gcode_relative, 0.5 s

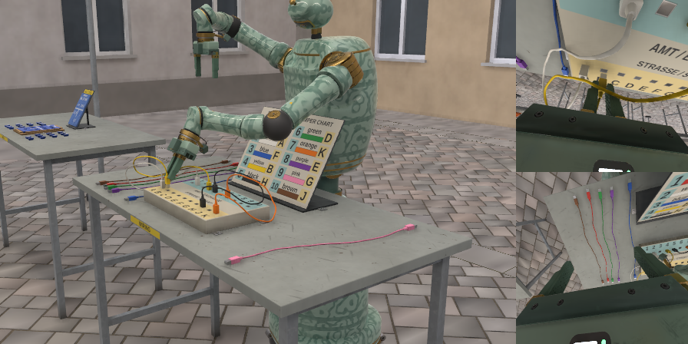R 418 -187 1233, 0 0 -100, -35 94 0, 110. L 618 167 941, 51 19 -84, -33 94 1, 14. Base. Camera 850 1951 1395, -28 -93 -24, -96 29 -1

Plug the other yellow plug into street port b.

T2 G91 G1 X-1.5 Y-0.2 Z-12.6 A0.1 B-2.0 C0.6 S0.0
